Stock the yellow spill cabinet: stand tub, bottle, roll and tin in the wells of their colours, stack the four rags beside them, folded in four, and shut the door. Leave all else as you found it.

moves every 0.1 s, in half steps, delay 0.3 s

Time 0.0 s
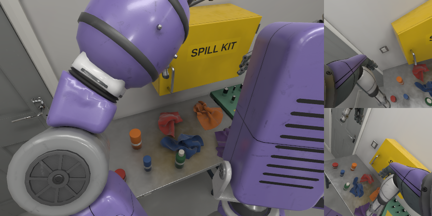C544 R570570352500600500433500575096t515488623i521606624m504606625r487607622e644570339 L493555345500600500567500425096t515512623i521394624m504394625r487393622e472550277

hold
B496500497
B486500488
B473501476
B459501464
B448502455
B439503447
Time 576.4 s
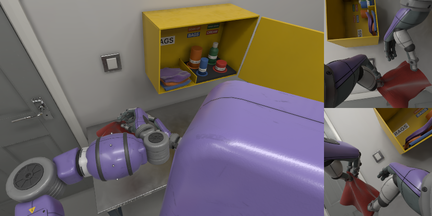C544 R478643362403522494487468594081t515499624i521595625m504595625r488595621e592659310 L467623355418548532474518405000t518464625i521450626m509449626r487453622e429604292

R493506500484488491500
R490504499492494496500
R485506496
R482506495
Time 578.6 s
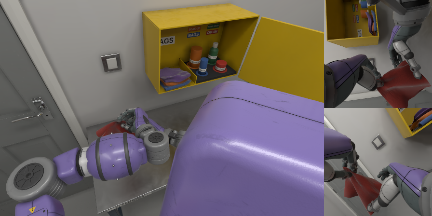C544 R471646361406527479474485595082t515499624i521595625m504595625r488596622e591647321 L467623355418548532474518405000t518464625i521450626m509449626r487453622e429604292

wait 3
Rt500501500i500499500m500499500r500499500
Rt500505500i500495500m500495500r500495500
hold
Rt500505500i500495500m500495500r500495500
Rt500504500i500495500m500495500r500495500
Rt500505500i500495500m500495500r500495500
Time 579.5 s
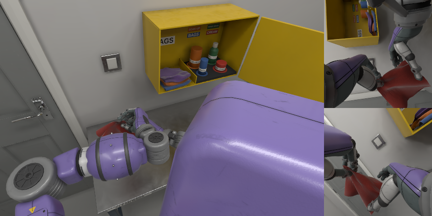C544 R470647360406527479474485595076t515501624i521592625m504592625r488593621e591648321 L467623355418548532474518405000t518464625i521450626m509449626r487453622e429604292

Ri500495500m500495500r500495500
Rt500504500i500495500m500495500r500495500
Rt500504500i500495500m500495500r500495500
Rt500504500i500495500m500495500r500495500
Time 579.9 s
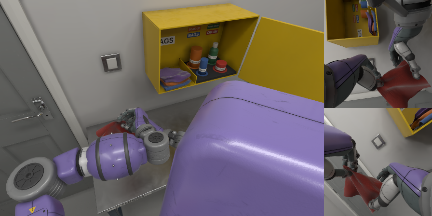C544 R470647360406527479474485595065t515507624i521586625m504586625r488587621e591648321 L467623355418548532474518405000t518464625i521450626m509449626r487453622e429604292

Rt500504500i500495500m500495500r500495500
Rt500504500i500495500m500495500r500495500
Rt500504500i500495500m500495500r500495500
Rt500504500i500495500m500495500r500495500
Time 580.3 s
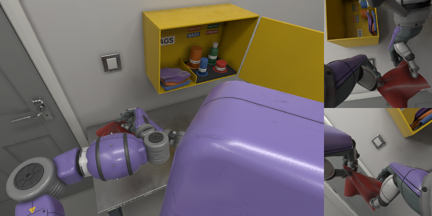C544 R470647360406527479474485595054t515511624i521580625m504580625r488581621e591648321 L467623355418548532474518405000t518464625i521450626m509449626r487453622e429604292

Rt500504500i500495500m500495500r500495500
Rt500504500i500495500m500495500r500495500
Rt500505500i500495500m500495500r500495500
Rt500505500i500495500m500495500r500495500
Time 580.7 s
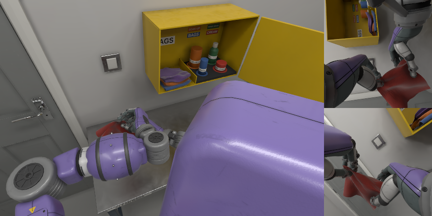C544 R470647360406527479474485595044t515516624i521574625m504574625r488575622e591648321 L467623355418548532474518405000t518464625i521450626m509449626r487453622e429604292

Rt500505500i500495500m500495500r500495500
Rt500505500i500495500m500495500r500495500
Rt500505500i500495500m500495500r500495500
Rt500505500i500495500m500495500r500495500
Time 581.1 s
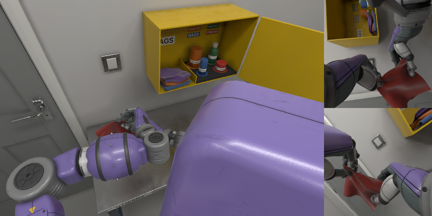C544 R470647360406527479474485595033t515520624i521569625m504569625r488569622e591648321 L467623355418548532474518405000t518464625i521450626m509449626r487453622e429604292

Rt500505500i500494500m500495500r500495500
Rt500505500i500494500m500495500r500495500
Rt500505500i500494500m500495500r500495500
Rt500505500i500494500m500495500r500495500
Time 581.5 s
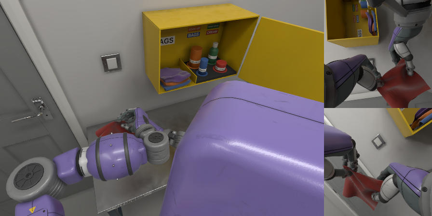C544 R470647360406527479474485595020t515527625i521562626m504562625r488562622e591648321 L467623355418548532474518405000t518464625i521450626m509449626r487453622e429604292

Rt500505500i500494500m500495500r500495500
Rt500506500i500494500m500495500r500495500
Rt500506500i500493499m500494500r500495500
Rt500507499i500494498m500494499r500495500
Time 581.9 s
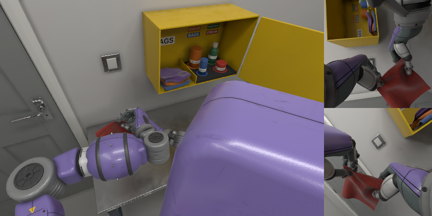C544 R470647360406527479474485595008t515532625i521555626m504556626r488556622e591648321 L467623355418548532474518405000t518464625i521450626m509449626r487453622e429604292

Rt500505499i500496499r500495500
Rt502522492i498487495m501493496
Rt504536484i497478490m501490494
Rt505544476i497473486m501487492
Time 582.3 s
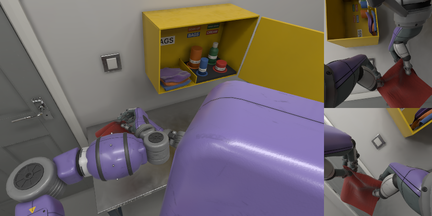C544 R470647360406527479474485595003t515534626i522551626m504552627r488551622e591648321 L467623355418548532474518405000t518464625i521450626m509449626r487453622e429604292

hold
hold
Ri497474486
hold
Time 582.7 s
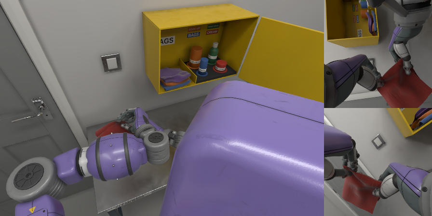C544 R470647360406527479474485595002t515535625i521550626m505553627r488548622e591648321 L467623355418548532474518405000t518464625i521450626m509449626r487453622e429604292

hold
hold
hold
hold
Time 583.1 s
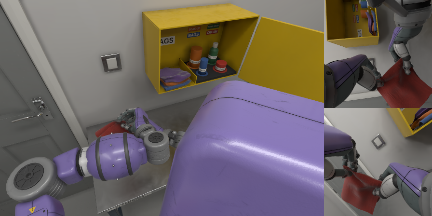C544 R470647360406527479474485595002t516535625i521551626m505553627r488548622e591648321 L467623355418548532474518405000t518464625i521450626m509449626r487453622e429604292

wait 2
R508496502507500493500 L500498500506500491500
R515492504516500484500 L501496497512500482500
R519488507523500480500 L499496496513500477500
R518488505523498480500 L498498494513500477500e483510490
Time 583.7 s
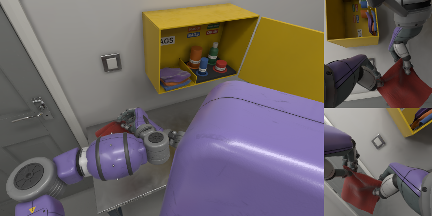C544 R471646361407529479474484595002t516535625i521551626m505553627r488548622e591647321 L467623356419549533474520406000t518464625i521450626m509449626r487453622e429605292

R518486505523498480500 L499498496516500477500
R518484505523500480500 L499496496516500477500
R518486502523500480500 L499498496515500476500
R517482503524500482500 L499496496515498476500
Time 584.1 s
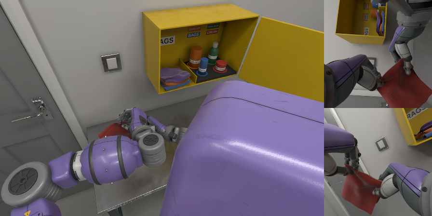C544 R475644362412544484470473592002t516535625i521551626m505553627r488548622e595639323 L467623355428558538478534408000t518464625i521450626m509449626r487453622e426607290

R517482503523500480500 L499498496513498477500
R517482503523500480500e512462507 L498498497514498478500
R516482502523500480500 L499498496516500477500
R516482502523500480500 L498498494516500477500
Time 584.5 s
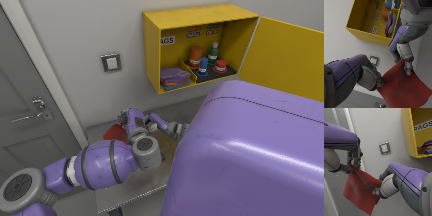C544 R478642363418556492467464587002t516536625i521551626m505553627r488548622e597634324 L468623354437565543485544412000t518464625i521450626m509449626r487453622e423610288

R513480501521498481500 L498498494515500476500e486516486
R512480499521498481500 L498500497515500476500
R512482499524500482500 L499498496516500477500
R512482499523500480500 L499500496516500477500
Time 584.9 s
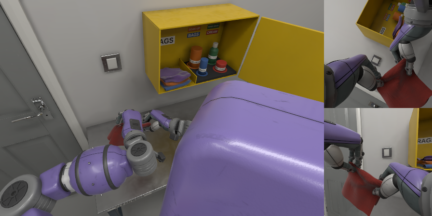C544 R482638364428569503460455580002t516536625i521551626m505553627r488548622e599626325 L468622353450570551495556418000t518464625i521450626m509449626r487453622e420616285

R512480499521500481500 L499498496514498478500
R509478499523500480500 L498500497513498477500
R508478497523500480500 L499500496515500476500
R508478497523500480500 L498498494515500476500e488520486
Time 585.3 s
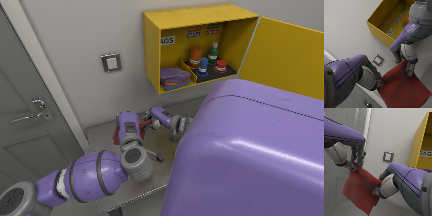C544 R485635364438577514454449573002t517536625i521551626m505553627r488548622e600622325 L468622353461571558505565424000t518464625i521450626m509449626r487453622e418620282

R508478497523500480500 L498498494516500477500
R507478496522500483500 L499500496514500478500
R503486498512498489500t504542477 L501500497508500487500
R502496499
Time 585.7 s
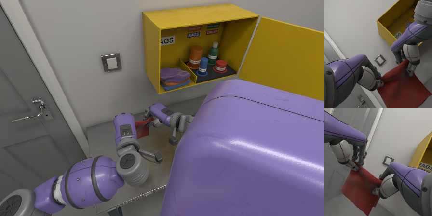C544 R487631364449582528446445564002t517536625i521551626m505553627r488548622e599618327 L468622352473571566517570431000t517464625i521450626m509449626r487453622e416625280

R501500502502500499500
R500500500
R499500498500500500500
hold
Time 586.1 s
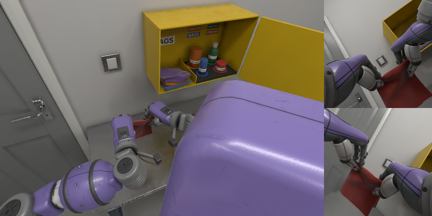C544 R488629364453582532443444560002t517536625i521551626m505553627r488548622e598617327 L469622352477570568521572434000t517464625i521450626m509449626r487453622e415627279

hold
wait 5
Re493522500
Re490544499
Re486554497
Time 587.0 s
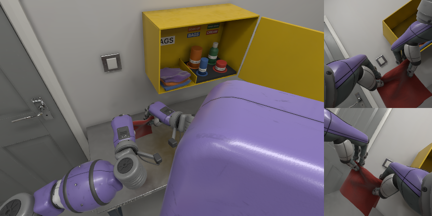C544 R488629364453582532443444561002t517536625i521551626m505553627r488548622e598617327 L469622352477570568521572434000t517464625i521450626m509449626r487453622e415627279

Re483554497
Re481554496
Re478558496
Re474556493
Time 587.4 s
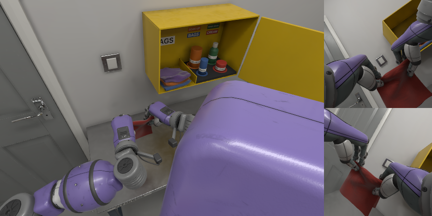C544 R488629364453582532443444561002t517536625i521551626m505553627r488548622e596626327 L469622352477570568521572434000t517464625i521450626m509449626r487453622e415626279

hold
hold
Re497506499
hold
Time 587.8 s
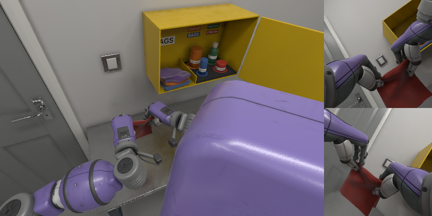C544 R488629364453582532443444561002t517536625i521551626m505553627r488548622e592637326 L469622352477570568521572434000t517464625i521450626m509449626r487453622e415627279

hold
hold
hold
hold
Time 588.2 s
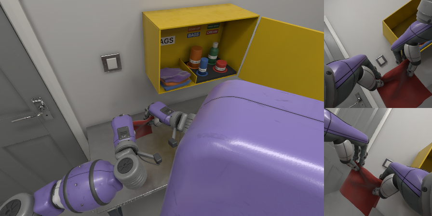C544 R488629364453582532443444561002t517536625i521551626m505553627r488548622e591637326 L469622352477570568521572434000t517464625i521450626m509449626r487453622e415627279

hold
B501497500
B503491500
B505485500
B507479500
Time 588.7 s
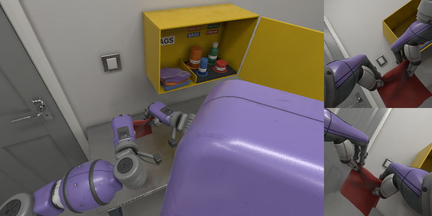C544 R488629364453582532443444561002t517536625i521551626m505553627r488548622e591637326 L469622352477570568521572434000t517464625i521450626m509449626r487453622e416627279

R502500503 B508473500
B510469500
B511466500
B512464500
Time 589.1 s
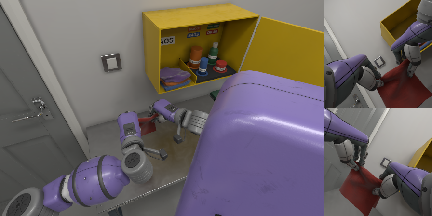C544 R494629369453582532443444561002t517536625i521551626m505553627r488548622e598637331 L475622357477570568521572434000t517464625i521450626m509449626r487453622e422627284

B512463500
B512463500
B511463500
B511465500
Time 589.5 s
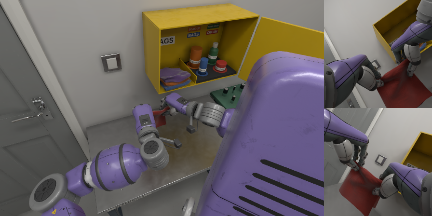C544 R506629379453582532443444561002t517536625i521551626m505553627r488548622e609637341 L487622367477570568521572434000t517464625i521450626m509449626r487453622e433627294

B510469500
B509474500
B507479500
B505484500
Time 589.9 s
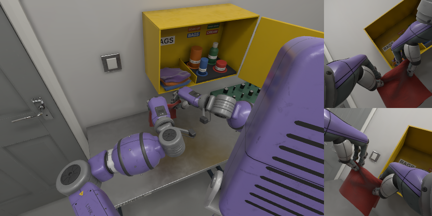C544 R518629389453582532443444561002t517536625i521551626m505553627r488548622e621637351 L499622377477570568521572434000t517464625i521450626m509449626r487453622e445627304

L500500500 B503490500
hold
hold
hold
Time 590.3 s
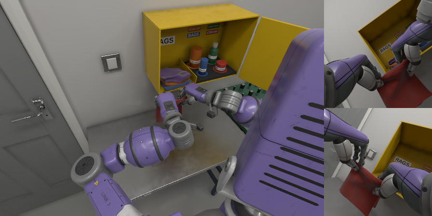C544 R523629394453582532443444561002t517536625i521551626m505553627r488548622e626637356 L504622382477570568521572434000t517464625i521450626m509449626r487453622e451627309

hold
hold
hold
hold
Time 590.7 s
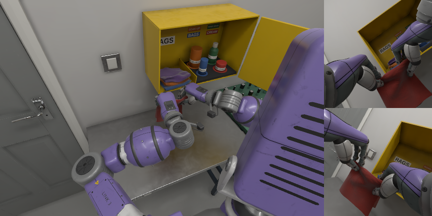C544 R523629394453582532443444561002t517536625i521551626m505553627r488548622e626637356 L504622382477570568521572434000t517464625i521450626m509449626r487453622e451627309

R512472507507498503500 L511474505507498503500
R522444514513496505500 L524446510513494505500
R528428517517496508500 L532432512518492505500
R528432517517496508500 L532434512518492505500e537464538
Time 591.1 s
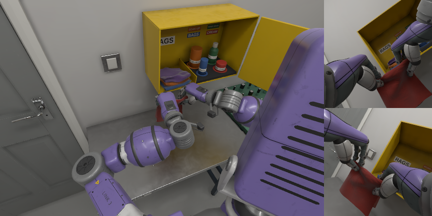C544 R523627394453582533443443559002t517536625i521551626m505553627r488548622e627637356 L504620382476569569521573435000t517464625i521450626m509449626r487453622e451626310

R527430518518496509500 L529434514518494505500e534460533
R526430521518496509500 L528434517519496507500e532460529
R526434521516498509500 L528436520517496508500
R526432524517498508500 L526436521517498508500
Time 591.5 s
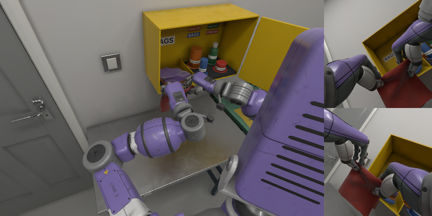C544 R529612398447574542445433550002t517536625i521552626m505553627r488548622e632631355 L511606385471559575521581445000t517464625i521450626m509449626r487453622e459619317

R525430527517498508500 L526434524516498506500
R523432530517500508500 L524436525518500505500
R523434530517500508500 L525438527517500508500e523464513
R521436527516500506500 L522440526517500508500e522466512
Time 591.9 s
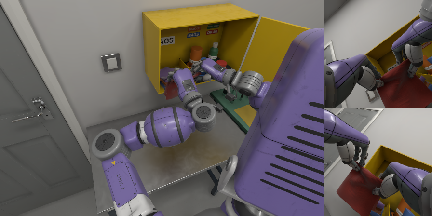C544 R534598403443566549448425541002t517536625i521552626m505553627r488548622e635627355 L516593390466548581518588456000t517464625i521450626m509449626r487453622e466613322

R514458517511500505500 L514462517511500505500e514480507
Le507494503
R501498502 L500498500
R500500500 L499500498
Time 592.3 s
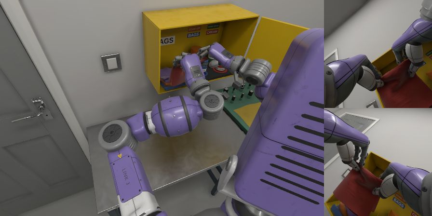C544 R538586409440559555451419533002t517536625i521552626m505553627r488548622e635623355 L520581395464538585514592465000t517464625i521450626m509449626r487453622e470607325

hold
hold
hold
hold
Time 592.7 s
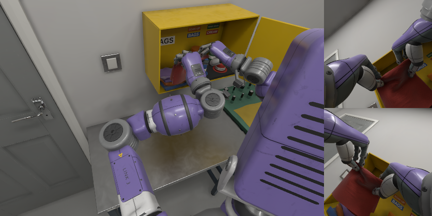C544 R538586409440558555452419533002t517536625i521552626m505553627r488548622e635623355 L520581394464538585514593465000t517464625i521450626m509449626r487453622e470606325

R499500498
R497502499
hold
hold
hold
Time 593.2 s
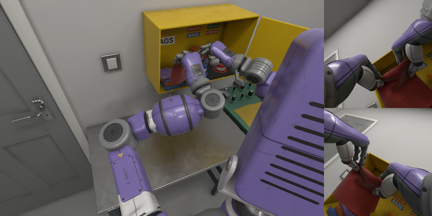C544 R538586409440558555452419533002t517536625i521552626m505553627r488548622e635623355 L520581394464538585514593465000t517464625i521450626m509449626r487453622e470606325

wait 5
R491500526503500501500 L489500527503500501500
R479500551506500501500 L478500553507500503500
R471502565507500503500 L471502568507500503500e493506497
R471502568507500503500e461498521 L470502566507500503500e496502498
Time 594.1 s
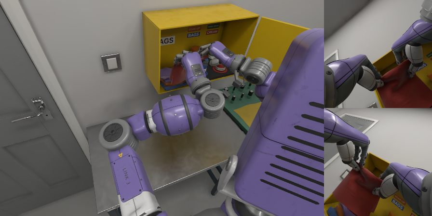C544 R537586410440557556452418532002t517536625i521552626m505553627r488548622e634624356 L520581396464537586514593466000t517464625i521450626m509449626r487453622e470607325

R475500563 L474500561506502501500
R476498562504500502500 L475500560
R474500561 L476500562503500501500e511498505
R475502563 L475500563503500501500e509494503
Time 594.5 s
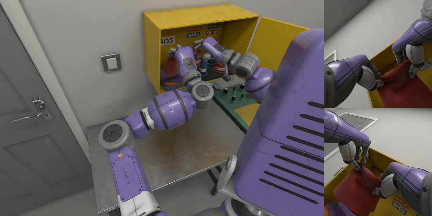C544 R532586424439555558453417529002t517536625i521552626m505553627r488548622e626623360 L514581410464533587513594469000t517464625i521450626m509449626r487453622e470608324

R475500563 L475500563e513494505
R475500560503502501500 L474502561
R476504557 L476502557
R478504553 L477504552
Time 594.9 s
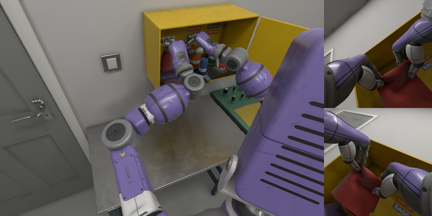C544 R527586437439554558453416528002t517536625i521552626m505553627r488548622e617621364 L509581422464532587512595471000t517464625i521450626m509449626r487453622e472607325

R481508544498500501500 L483508543
R486514533 L486514533
R493520522497500499500 L493518522497500499500
R496524515496500498500 L495524513496500498500
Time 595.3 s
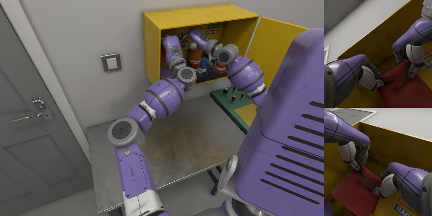C544 R522587448439554558453416528002t517536625i521552626m505553627r488548622e608618367 L504582433464532588512595471000t517464625i521450626m509449626r487453622e476608327

R497526509496502498500 L498526508496500498500e499500498
R497524507496502498500 L497526507496500498500e500502500
R498516504 L498514504
hold
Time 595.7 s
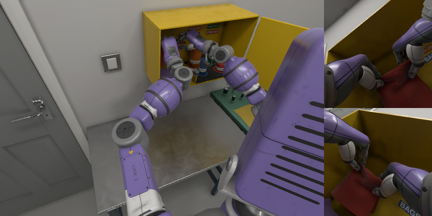C544 R521591451439555557453417530002t517536625i521552626m505553627r488548622e605618368 L503586437464534587513594469000t517464625i521450626m509449626r487453622e478609328

R500502500
hold
hold
hold
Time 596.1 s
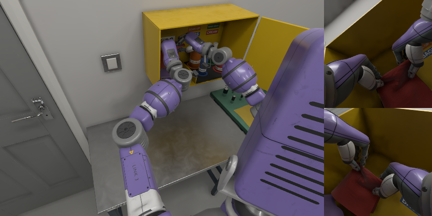C544 R520594452440557557452418532002t517536625i521552626m505553627r488548622e604619368 L502589437464535586514594467000t517464625i521450626m509449626r487453622e478609328

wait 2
R500510500 L499508503497500499500
R502520499497498499500 L498516504
R503526498 L499520503497500499500
R504524495494500499500 L501518497496500498500
R504520488493500497500 L505516489496500498500
R506514484492500496500 L506514484494500499500
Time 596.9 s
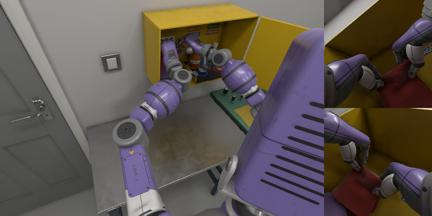C544 R521597451440557555452419532002t517536625i521552626m505553627r488548622e605621367 L502591438464537586514593466000t517464625i521450626m509449626r487453622e478610328

R508510480491500497500 L509514477493500497500
R510510476489500495500 L509514474492500496500
R509510474489500495500 L511514473492500496500
R510512476488500493500 L513514472491500497500
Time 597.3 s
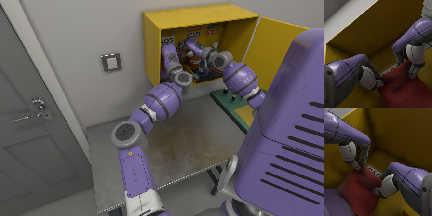C544 R522600448441562552450421537002t517536625i521552626m505553627r488548622e608622366 L504595435465541584515591462000t517464625i521450626m509449626r487453622e476612327

R510512479487500495500 L510518472491500497500
R510512479487500495500e519492497 L511520473489500495500e489500495
R508514480488500496500e519492497 L510522476489500495500
R508514480489498495500 L510520479489500495500
